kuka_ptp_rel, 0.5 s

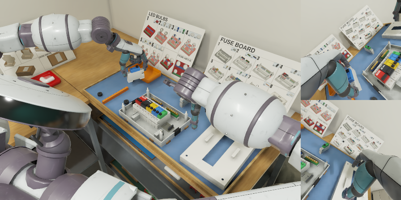R joints 150 63 -101 135 68 -90 90, 623 -238 161, 0 0 -100, 94 -34 0, 60, tips 22 3 153, 21 113 155, 9 55 93. L joints 152 51 -109 107 93 -52 20, 772 145 179, 1 1 -100, -79 61 0, 51, tips 21 -9 153, 22 -105 155, 9 -55 79. Torso joints 276. Camera -44 -398 824, 66 38 -65, 46 -89 -6

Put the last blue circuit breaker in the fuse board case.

R: PTP_REL {A1 0.20, A2 0.12, A3 0.13, A4 0.06, A5 0.18, A6 -0.08, A7 -0.09}
R: GRIP(60.9)
L: PTP_REL {A1 -8.33, A2 -4.47, A3 10.43, A4 -6.90, A5 24.92, A6 -7.93, A7 -48.20}
L: GRIP(35.3)
SET_torso({t1 -1.5})
